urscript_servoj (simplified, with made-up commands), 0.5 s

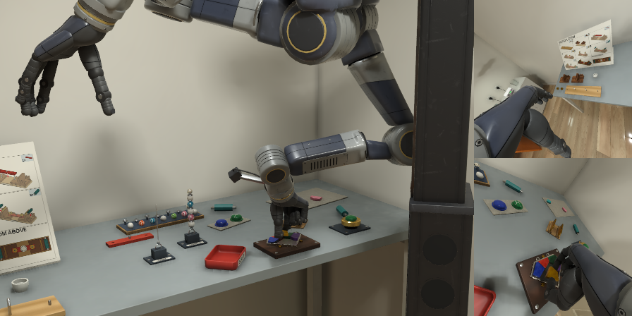R joints 14 -23 -37 99 -46 -100 120, 230 -191 33, 0 0 -100, -13 -99 0, 8, tips 17 30 107, 18 62 108, 6 44 67, -10 41 60, -21 40 54. L joints -15 103 75 107 -70 -101 -89, 423 397 440, 0 0 -100, -100 0 0, 96, tips 15 12 123, 21 -106 124, 4 -106 125, -13 -107 122, -28 -104 102. Torso joints 739. Base. Camera -77 1244 586, 27 -93 -24, -96 -27 -3
right: servoj([0.2476, -0.3945, -0.6514, 1.7283, -0.7949, -1.7488, 2.1004])
right: rq_move(234)
right: set_thumb([0.017, 0.030, 0.107])
right: set_index([0.018, 0.062, 0.108])
right: set_middle([0.006, 0.044, 0.067])
right: set_ring([-0.010, 0.041, 0.060])
right: set_little([-0.021, 0.040, 0.054])
left: servoj([-0.2531, 1.8047, 1.3144, 1.8761, -1.2194, -1.7669, -1.5569])
left: rq_move(0)
left: set_thumb([0.015, 0.012, 0.123])
left: set_index([0.021, -0.106, 0.124])
left: set_middle([0.004, -0.106, 0.125])
left: set_ring([-0.013, -0.107, 0.122])
left: set_little([-0.028, -0.104, 0.102])
set_torso([0.739])
set_base([0.000, 0.000, 0.0000])

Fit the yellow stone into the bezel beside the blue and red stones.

right: servoj([0.2526, -0.3844, -0.6594, 1.6918, -0.7871, -1.7335, 2.1224])
right: rq_move(244)
right: set_thumb([0.017, 0.031, 0.106])
right: set_index([0.018, 0.058, 0.107])
right: set_middle([0.006, 0.044, 0.068])
set_base([0.000, 0.000, -0.0001])
